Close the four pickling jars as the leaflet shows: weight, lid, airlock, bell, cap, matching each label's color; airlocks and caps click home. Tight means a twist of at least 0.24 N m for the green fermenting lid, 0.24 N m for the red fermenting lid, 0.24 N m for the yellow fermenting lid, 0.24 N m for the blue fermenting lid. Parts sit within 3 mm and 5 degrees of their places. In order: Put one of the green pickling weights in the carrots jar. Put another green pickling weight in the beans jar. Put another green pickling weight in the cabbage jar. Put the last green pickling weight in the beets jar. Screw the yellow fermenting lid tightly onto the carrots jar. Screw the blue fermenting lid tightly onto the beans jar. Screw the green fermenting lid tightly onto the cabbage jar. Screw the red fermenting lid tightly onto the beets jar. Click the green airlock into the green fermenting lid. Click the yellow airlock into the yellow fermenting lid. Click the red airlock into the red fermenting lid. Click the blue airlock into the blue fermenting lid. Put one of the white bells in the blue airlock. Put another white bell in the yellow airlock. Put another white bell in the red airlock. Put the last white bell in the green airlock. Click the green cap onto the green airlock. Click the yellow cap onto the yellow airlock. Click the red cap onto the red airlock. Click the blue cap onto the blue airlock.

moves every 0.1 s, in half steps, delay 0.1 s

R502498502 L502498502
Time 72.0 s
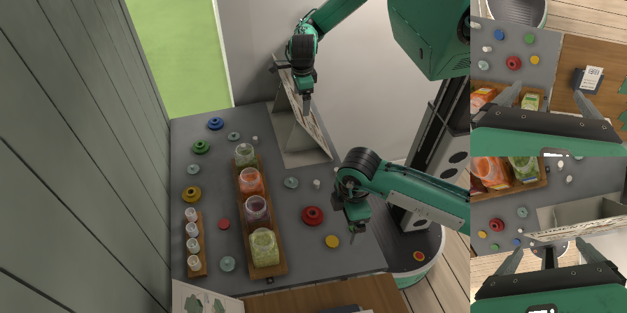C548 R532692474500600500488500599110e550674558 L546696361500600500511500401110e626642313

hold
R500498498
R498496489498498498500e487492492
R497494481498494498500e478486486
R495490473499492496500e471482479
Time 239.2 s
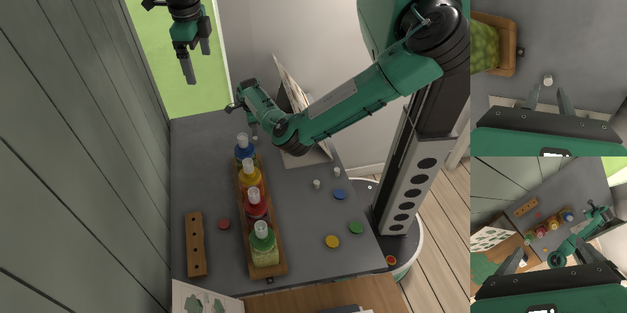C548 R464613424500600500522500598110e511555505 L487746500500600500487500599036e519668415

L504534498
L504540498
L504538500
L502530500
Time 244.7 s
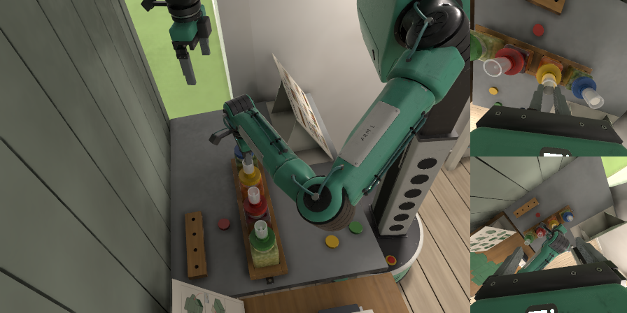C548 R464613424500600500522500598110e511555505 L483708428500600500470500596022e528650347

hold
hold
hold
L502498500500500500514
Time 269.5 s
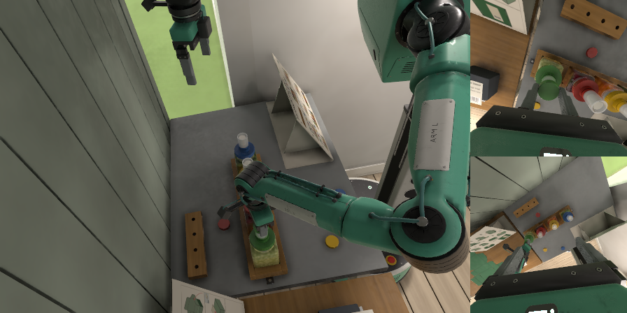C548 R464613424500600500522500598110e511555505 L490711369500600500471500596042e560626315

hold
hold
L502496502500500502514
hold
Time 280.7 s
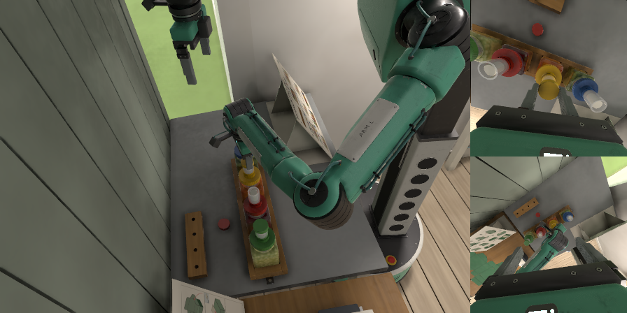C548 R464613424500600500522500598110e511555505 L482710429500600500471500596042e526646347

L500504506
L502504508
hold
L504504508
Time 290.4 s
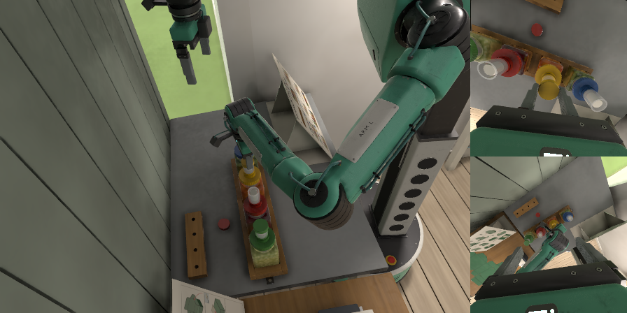C548 R464613424500600500522500598110e511555505 L483710429499600500471499596042e526647346

L504506502
hold
hold
L504504500500496498500
L502504500500494498500
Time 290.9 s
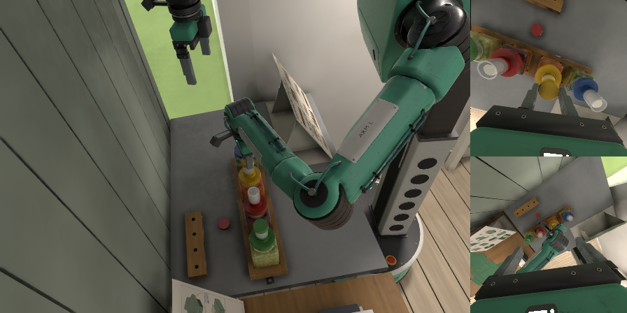C548 R464613424500600500522500598110e511555505 L483710429499600500471500596042e526647347

L502506502
L504506502498504500500
L504504500500508500500
L502504500500504500500
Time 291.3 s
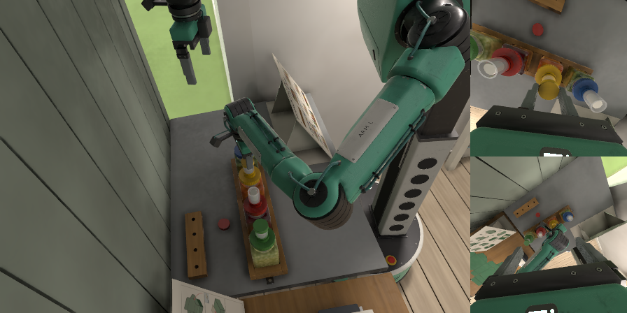C548 R464613424500600500522500598110e511555505 L483710429500600500472500596042e526647347

L502506502500496500500
L502506504500492500500
L504504502
L504504500500502500500
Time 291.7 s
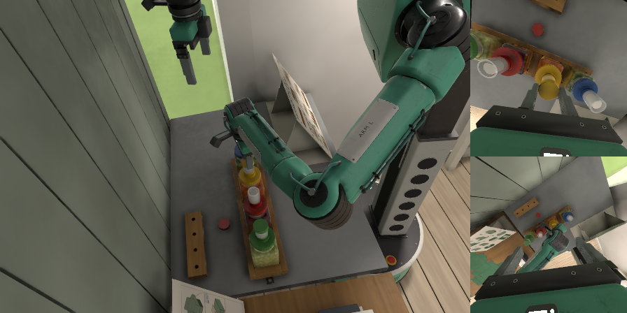C548 R464613424500600500522500598110e511555505 L483710429500600500469500595042e526647347

L502506502500508500500
L504506502
L504504500500498500500
L504504500500492500500
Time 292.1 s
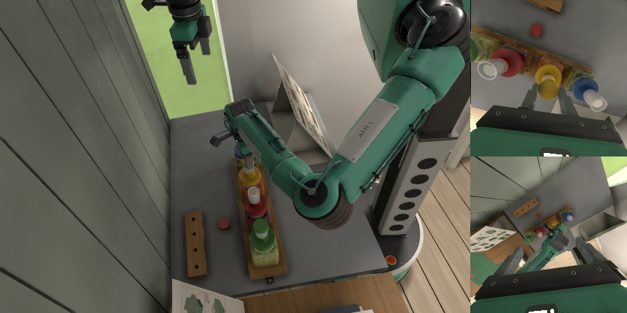C548 R464613424500600500522500598110e511555505 L483710429499600500472500596042e526647347

L504506500
L504506498500502498500
L502504498500506498500
L502504500498506500500
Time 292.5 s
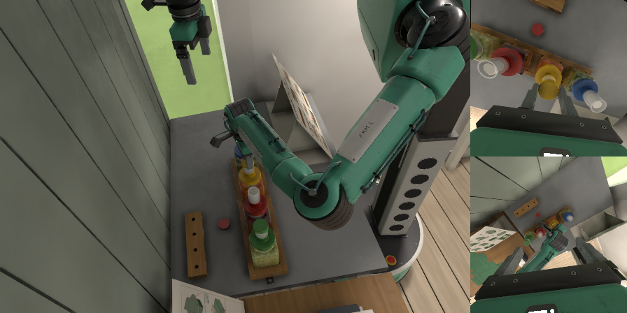C548 R464613424500600500522500598110e511555505 L483710429500600501471499596042e527647346

L502506500498500500500
L500506500500494500500
L500506500500492500500
L500504500500498500500
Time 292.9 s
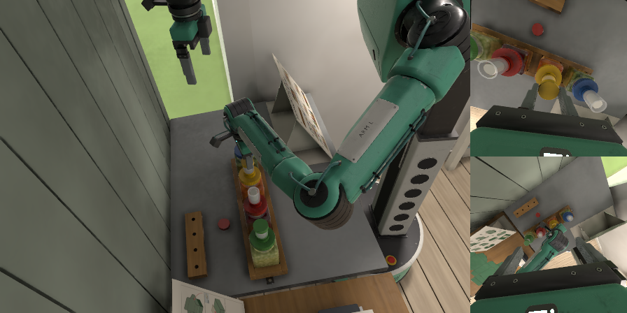C548 R464613424500600500522500598110e511555505 L483710429500600500469500595042e526647347

L500504502500506500500
L498506502
L500506502
L504504504500496500500
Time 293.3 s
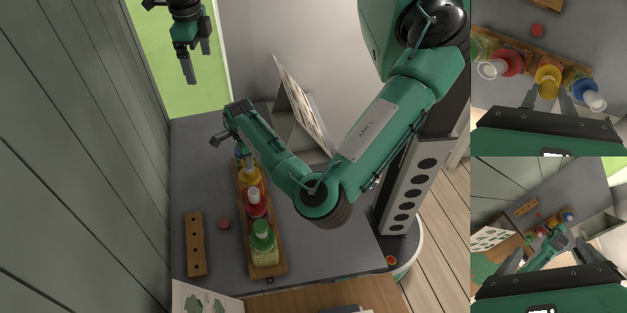C548 R464613424500600500522500598110e511555505 L482710429500600500471500596042e526647347

L504504502500494500500
hold
L504506502500504500500
L506504502500506500500
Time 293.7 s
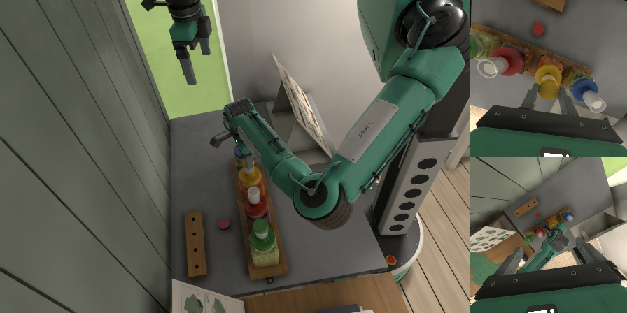C548 R464613424500600500522500598110e511555505 L483710429500600500469500595042e526647347

hold
L504506498500498500500
L504504498500494500500
L506504498498494500500
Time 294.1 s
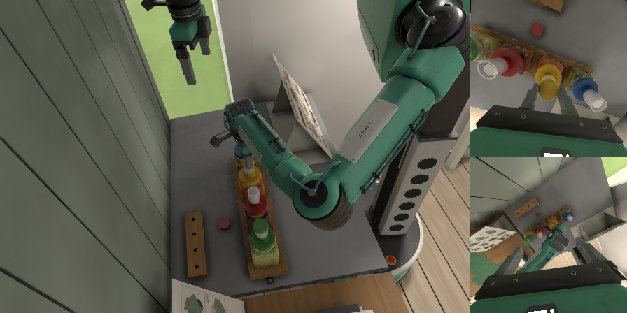C548 R464613424500600500522500598110e511555505 L483710429500600500470499595042e527647346

hold
hold
L504510500500502498500
L502514500500504498500
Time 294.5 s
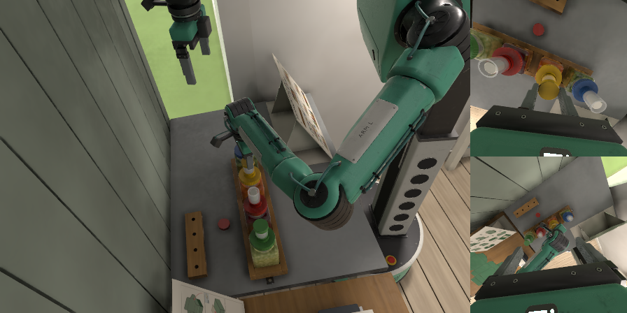C548 R464613424500600500522500598110e511555505 L483710429500600500469500595042e527647346

L504516500
L504518500
hold
hold
L504512500
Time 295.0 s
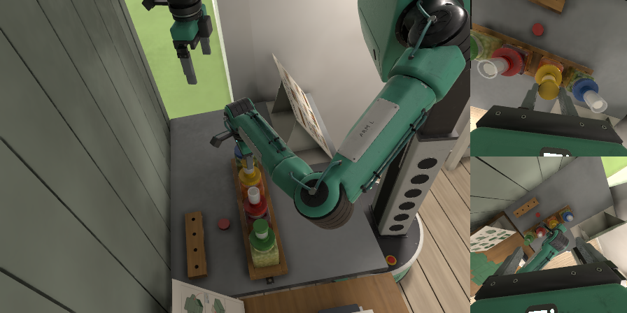C548 R464613424500600500522500598110e511555505 L483710429500600500470500595042e526647347

L504508500
L504502500
L504498500
hold
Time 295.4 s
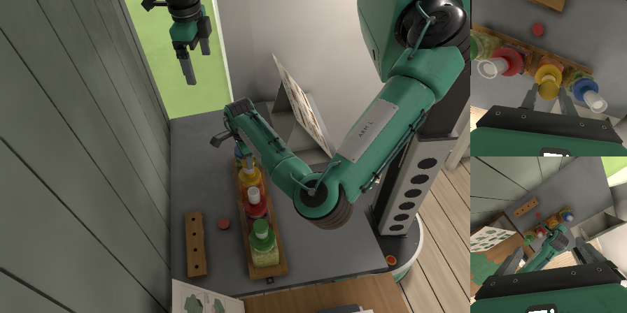C548 R463613424500600500522500598110e511555505 L483710429500600500470500595042e526647347

hold
L504498500500500500514
hold
hold
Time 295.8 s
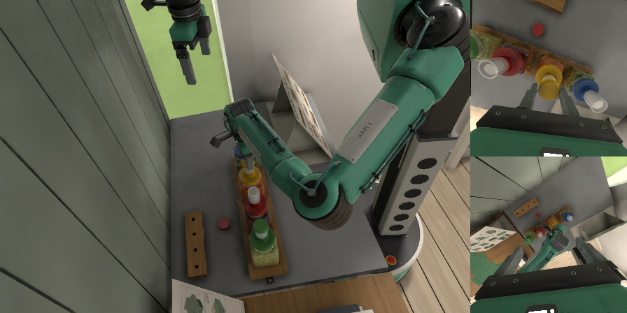C548 R464613424500600500522500598110e511555505 L483710428500600500470500595056e527647346

hold
L502486504
L502466504
L490458490
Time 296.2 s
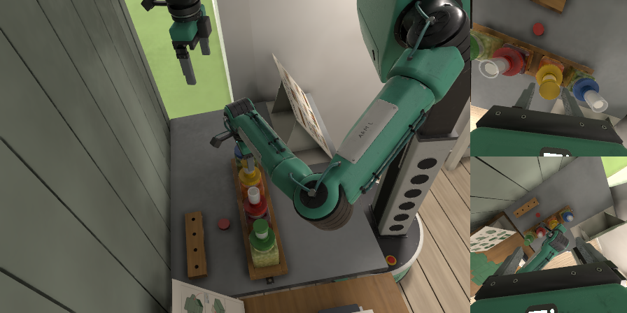C548 R464613424500600500522500598110e511555505 L483708429500600500470500595056e526646346

L469464469
L451492451
L440528440
L434554436
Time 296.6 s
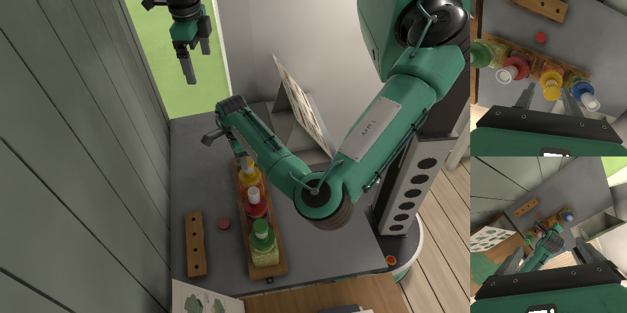C548 R464613424500600500522500598110e511555505 L477703422500600500470500595056e526642344

L436566436
L446576444500500502500
L455588455
L467598465
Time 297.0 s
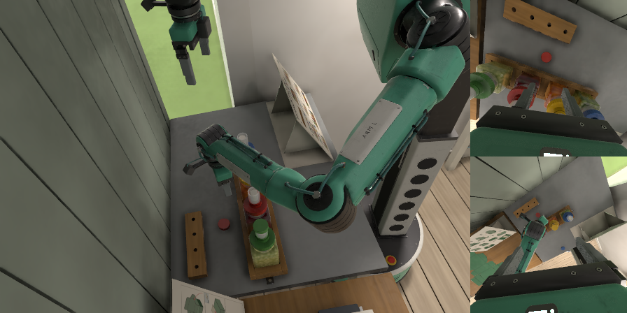C548 R464613424500600500522500598110e511555505 L461720407501600500470500595056e528646345

L477606475
L486602486
L496590496
L500568500
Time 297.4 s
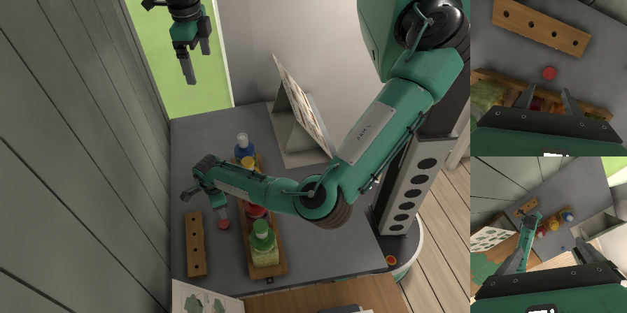C548 R464613424500600500522500598110e511555505 L456742402501600500470500595056e527655352

L502546502
L502524504
L504508502
hold
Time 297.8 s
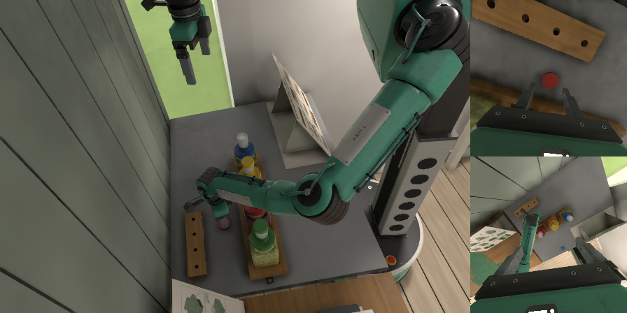C548 R464613424500600500522500598110e511554505 L456752402500600500470500595056e528658355

hold
hold
L498514506500500500503
L496532508
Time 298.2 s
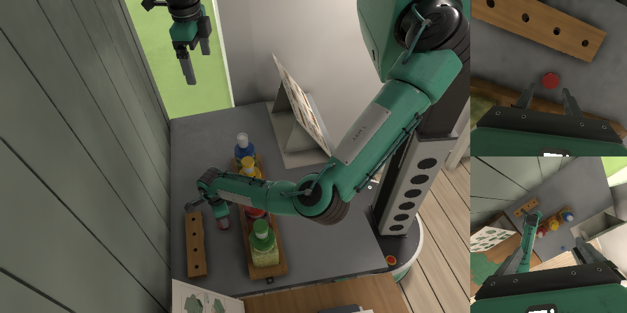C548 R464613424500600500522500598110e511555505 L456753402500600500470500595059e527658356

L498540508e489514534
L502538502
L502530500
L504520500
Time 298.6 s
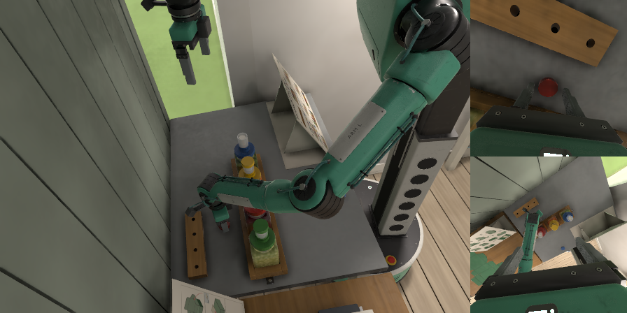C548 R464613424500600500522500598110e511554505 L455762403501600500470500595059e526661361

L502508502
hold
hold
L502496502498500502460
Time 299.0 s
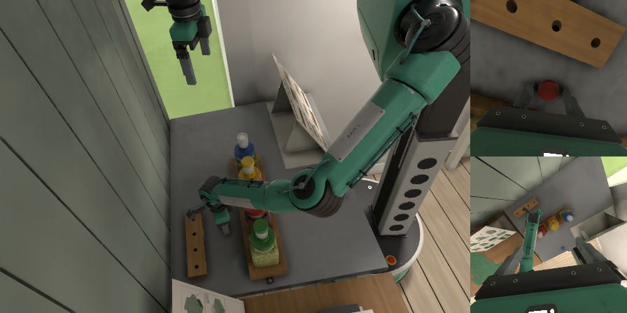C548 R464613424500600500522500598110e511554505 L455763403500600500470500595059e526662362

L504496502498500502460
L504496502500500500460
L502498500500500500490
L502494502500500500490
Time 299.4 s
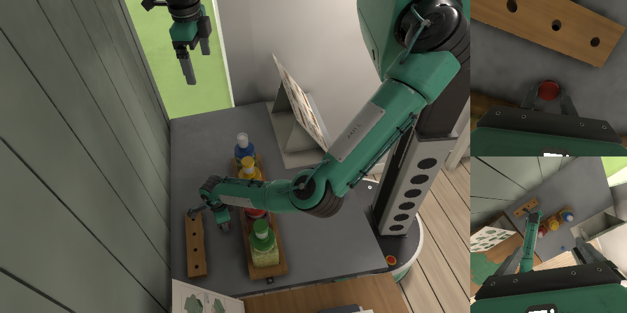C548 R464613424500600500522500598110e511554505 L455763403500600500470500595042e526662362

L502478502500500500490
L502456502
L504432502
L506412502
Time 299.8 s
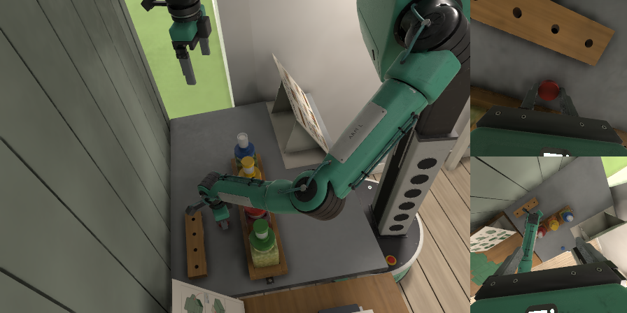C548 R464613424500600500522500598110e511554505 L455754403499600500470500595042e527658357

L508398502
L514390500
L520388501
L526390501e503452458
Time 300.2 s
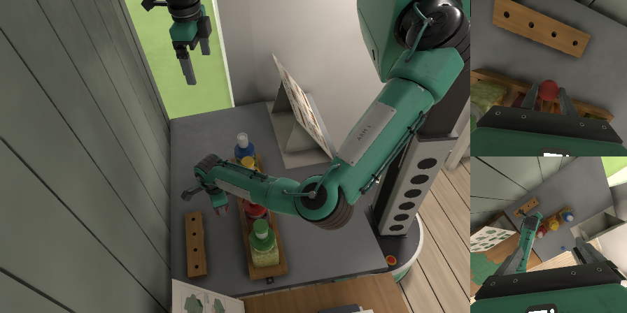C548 R464613424500600500522500598110e511554505 L458731402499600500470500595042e529649346

L538394499
L554398498
L568406498
L576412496
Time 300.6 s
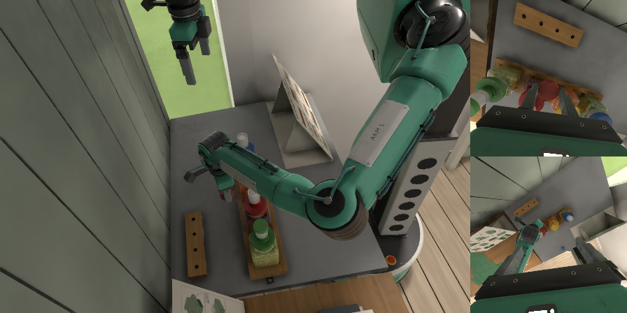C548 R464613424500600500522500598110e511555505 L468710402499600500470500595042e533640335

L582416496
L582426496
L570466498
L552508500
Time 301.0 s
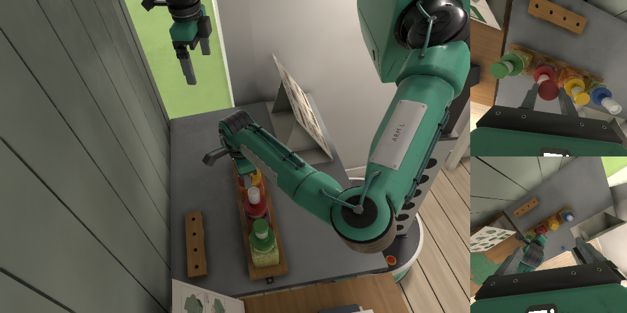C548 R464613424500600500522500598110e511555505 L485696400499600500470500595042e542633326

L532528501
L512526500
L506516502
hold
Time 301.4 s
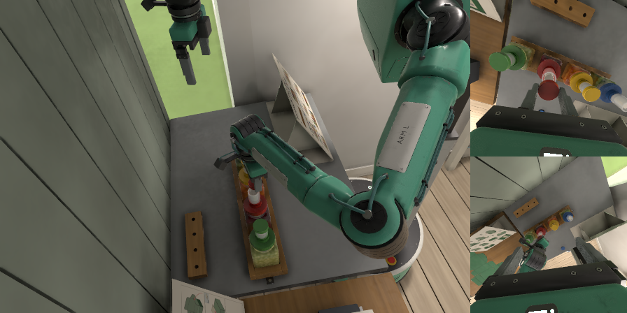C548 R463613424500600500522500598110e511555505 L489701400500600500470500595042e544635326

hold
hold
L492512498
L482526493
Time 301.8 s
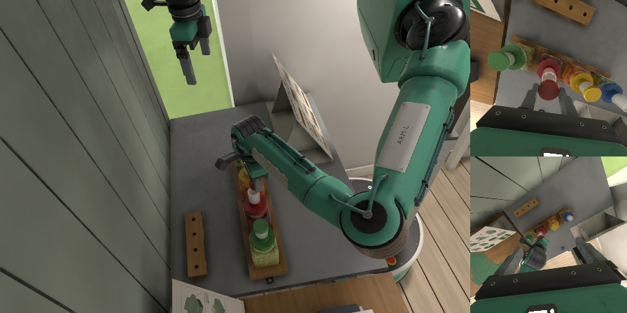C548 R464613424500600500522500598110e511555505 L488702400500600500470500595042e544635326

L488526496
L498520500
L502512502
L504506502
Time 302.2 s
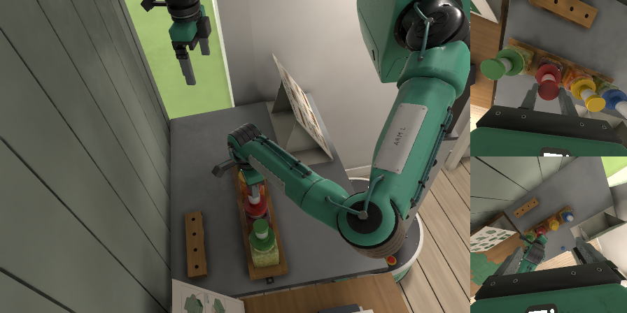C548 R464613424500600500522500598110e511555505 L486708399500600500470500595042e544637327

L504506502
L502508502
L500506502
hold
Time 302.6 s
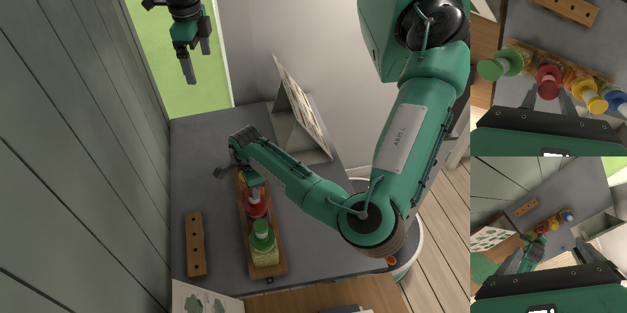C548 R464613424500600500522500598110e511555505 L486709399500600500470500595042e544638327

hold
hold
L504506502
L504514502
L502514502
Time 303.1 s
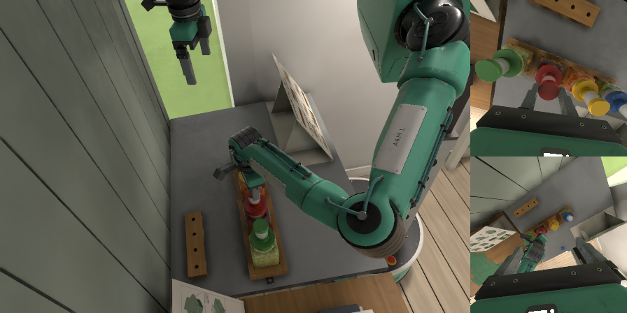C548 R464613424500600500522500598110e511555505 L486710399500600500470500595042e544638327

L502514502
hold
hold
L502508502
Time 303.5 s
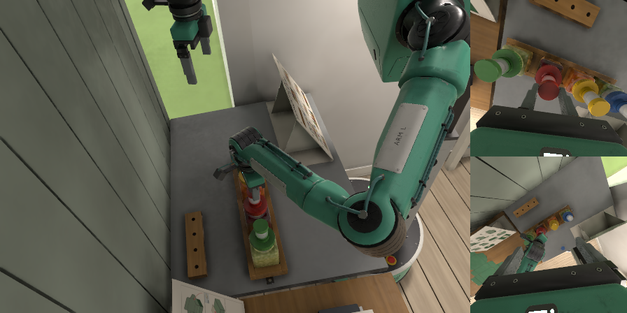C548 R464613424500600500522500598110e511555505 L486710399500600500470500595042e544638327

L502502502
L502498502
L502496502
L502494502
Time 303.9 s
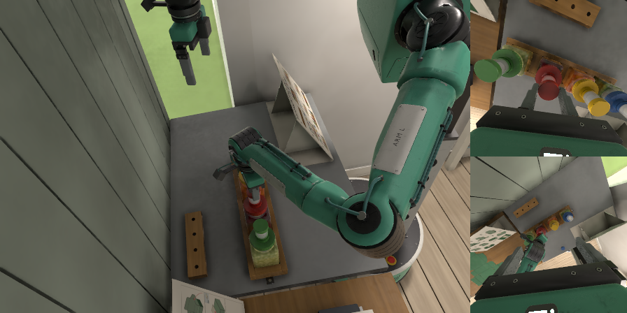C548 R463613424500600500522500598110e511555505 L486710399500600500470500595042e544638327

hold
hold
L502498502
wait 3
L502498502500500500514
hold
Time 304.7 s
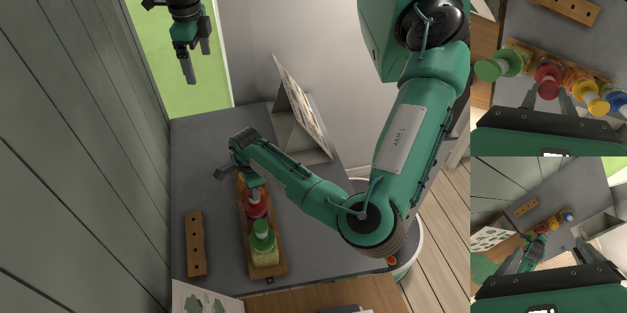C548 R464613424500600500522500598110e511555505 L486710399500600500470500595042e544638327

hold
hold
L506492502
L512478504
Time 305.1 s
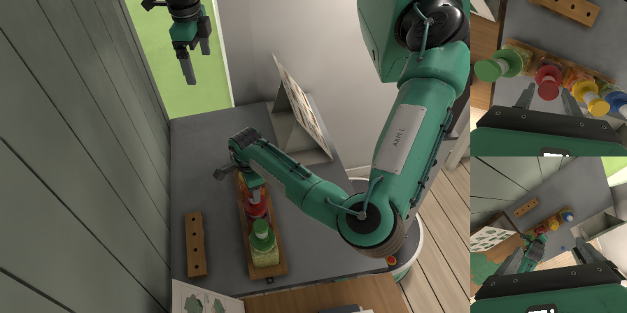C548 R464613424500600500522500598110e511555505 L486710399500600500470500595056e544638327

L526480511
L553508522
L581538530
L597554535
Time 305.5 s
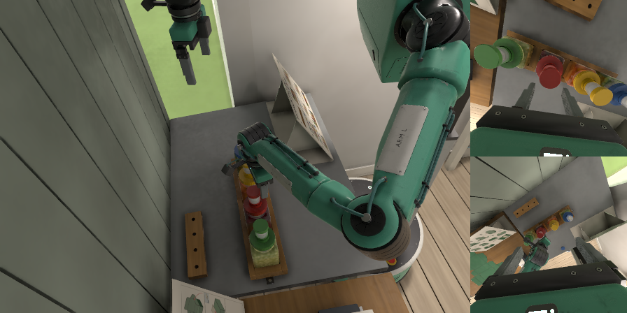C548 R464613424500600500522500598110e511555505 L497712403500600500470500595056e547639326

L603558537
L605558539
L603558541
L603558539
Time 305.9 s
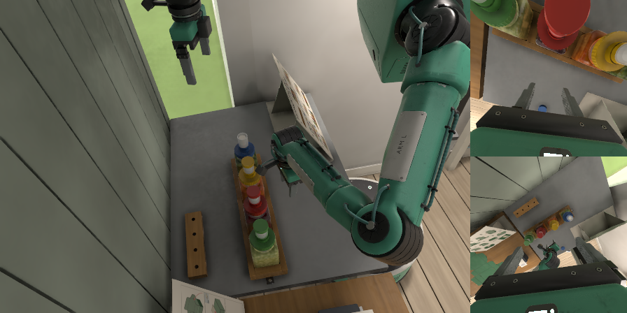C548 R464613424500600500522500598110e511555505 L516723410500600500470500595056e551645326

L603558539
L605558539
L605558537498502500500
L603556537
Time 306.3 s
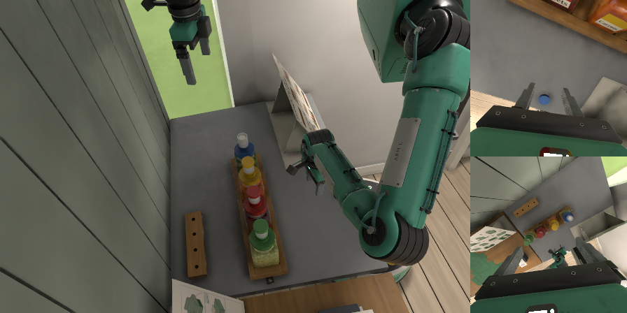C548 R464613424500600500522500598110e511555505 L542738419500600500470500596056e559658331

L597554537
L585546533
L563538524
L536532513
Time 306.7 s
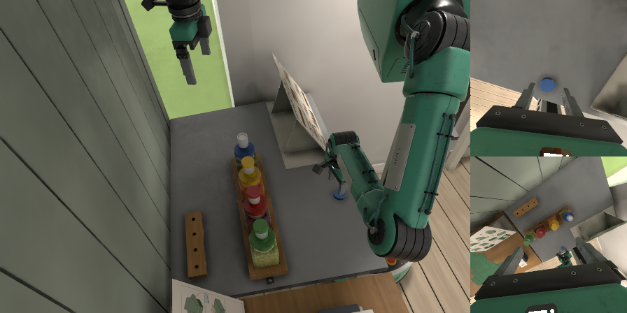C548 R464613424500600500522500598110e511555505 L559748426500600500470500596056e565668337

L514526504
L504512502
L502502502
hold
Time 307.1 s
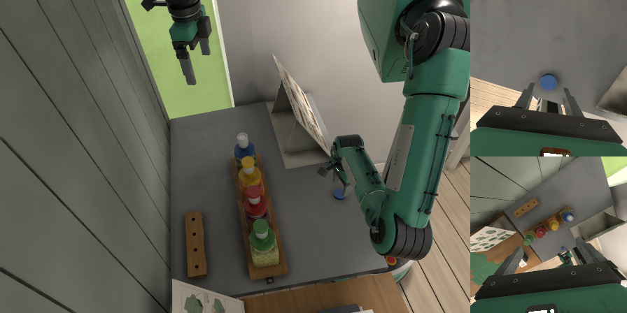C548 R464613424500600500522500598110e511555505 L561752426500600500470500596056e566669338

hold
L502514500500500500503
L502532500
L504538502
L502536500
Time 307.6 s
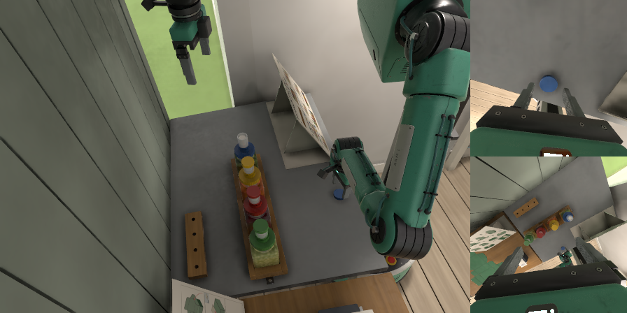C548 R464613424500600500522500598110e511555505 L561756426500600500470500596059e567671339

L502528500
L502518502
L502508502
hold
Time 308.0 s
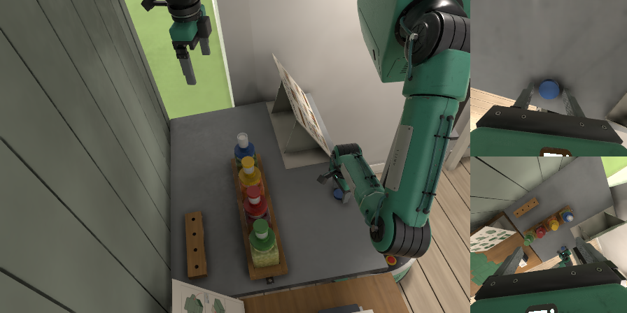C548 R464613424500600500522500598110e511555505 L561762426500600500470500596059e567672340

hold
hold
L500498502500500500460
L502500502500500500460
